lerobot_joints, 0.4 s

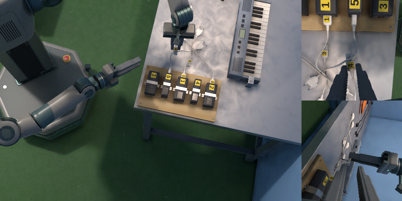R joints 63 -10 -95 89 -138 13 -71, 388 454 917, -9 97 -22, -7 21 97, 24. L joints -4 115 -33 106 110 -48 151, 385 650 878, 3 -2 -100, -51 -86 1, 19. Torso joints 671. Camera 965 172 2430, -25 16 -95, 47 88 2
{"right_j1.pos": 63.0, "right_j2.pos": -9.6, "right_j3.pos": -95.1, "right_j4.pos": 89.2, "right_j5.pos": -137.9, "right_j6.pos": 12.8, "right_j7.pos": -70.9, "right_grip.pos": 19, "left_j1.pos": -4.0, "left_j2.pos": 114.8, "left_j3.pos": -32.8, "left_j4.pos": 106.4, "left_j5.pos": 110.3, "left_j6.pos": -48.1, "left_j7.pos": 151.3, "left_grip.pos": 15, "t1.pos": 671.4}

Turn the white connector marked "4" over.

{"right_j1.pos": 65.6, "right_j2.pos": -14.7, "right_j3.pos": -96.5, "right_j4.pos": 82.5, "right_j5.pos": -134.6, "right_j6.pos": 10.3, "right_j7.pos": -71.0, "right_grip.pos": 19, "left_j1.pos": 7.3, "left_j2.pos": 110.6, "left_j3.pos": -35.9, "left_j4.pos": 112.3, "left_j5.pos": 111.6, "left_j6.pos": -52.1, "left_j7.pos": 113.9, "left_grip.pos": 0, "t1.pos": 671.3}
